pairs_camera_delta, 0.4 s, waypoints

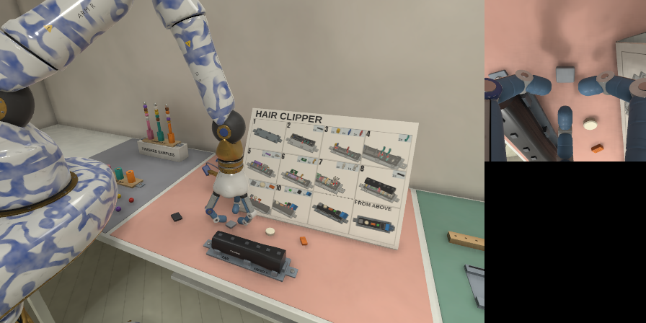R -23 150 696, 3 90 44, 95 -16 28, 34, tips 0 -25 132, 21 12 132, -22 13 132. Base. Camera 467, -2 -90 -44

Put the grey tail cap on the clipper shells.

position x=+0 y=+20 z=+10 rotation rx=+0.4 ry=-0.4 rz=+0.0 grip=-1 thumb thumb_x=+0 thumb_y=+1 thumb_z=+0 index index_x=+0 index_y=+0 index_z=+0 middle middle_x=+0 middle_y=-1 middle_z=+0 | base forward=+0 left=+0 turn_left=+0.0
